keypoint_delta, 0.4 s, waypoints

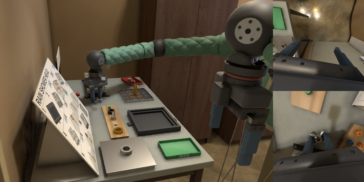R -185 476 1024, 0 100 0, -70 0 -72, 32. L 192 241 361, 0 100 0, 9 0 -100, 110. Base. Camera 493, 2 38 92, 100 -5 0

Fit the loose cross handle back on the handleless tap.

R500443502493500493507500507 L500500500501500500501500500 B500500500
